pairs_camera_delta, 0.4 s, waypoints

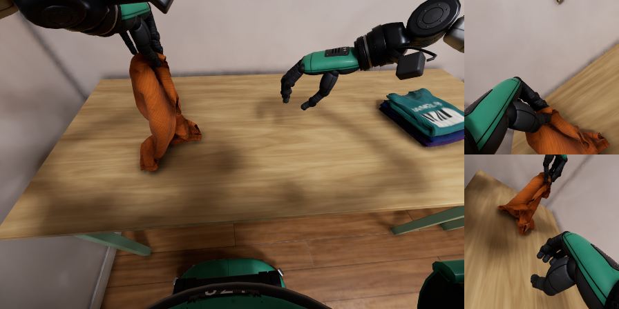R 156 -131 418, -21 51 83, -90 -43 4, 32, tips 15 23 124, 21 70 125, 4 70 126, -12 71 122, -28 72 110. L -162 -209 366, 0 26 96, 0 96 -26, 1, tips 16 -35 125, 22 -52 126, 5 -51 127, -13 -48 122, -27 -49 109. Base. Camera 467, 1 -59 -81

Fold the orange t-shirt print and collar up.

R: position x=+5 y=-7 z=-8 rotation rx=+1.0 ry=-1.8 rz=+1.4 thumb thumb_x=+0 thumb_y=+0 thumb_z=+1 index index_x=+0 index_y=+0 index_z=+0 middle middle_x=+0 middle_y=+0 middle_z=+0 ring ring_x=+0 ring_y=+0 ring_z=+0 little little_x=+0 little_y=+0 little_z=+0 | L: position x=-4 y=-16 z=-20 rotation rx=+3.6 ry=+1.4 rz=+1.9 grip=-1 thumb thumb_x=+5 thumb_y=-47 thumb_z=-28 index index_x=-4 index_y=+28 index_z=-14 middle middle_x=+0 middle_y=+15 middle_z=-9 ring ring_x=+0 ring_y=+1 ring_z=-1 little little_x=+0 little_y=+0 little_z=+0
